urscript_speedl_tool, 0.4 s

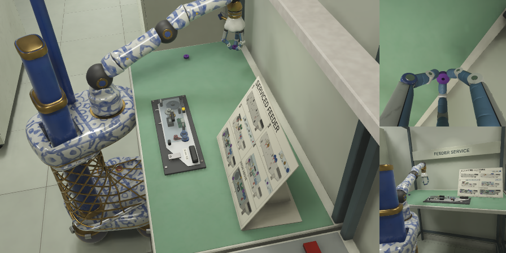R 138 993 1626, 0 100 0, 98 0 18, 20, tips 0 -17 146, 15 9 146, -17 9 146. Base. Camera 1093, -4 67 74, 100 7 0

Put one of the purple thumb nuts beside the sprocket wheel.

speedl(in_tool([0.000, 0.000, 0.000, 0.00, 0.00, 0.00]), a=5)
rq_move(246)
set_thumb([0.000, 0.000, 0.000])
set_index([0.000, 0.000, 0.000])
set_middle([0.000, 0.000, 0.000])
set_base([-0.040, 0.083, 0.000])
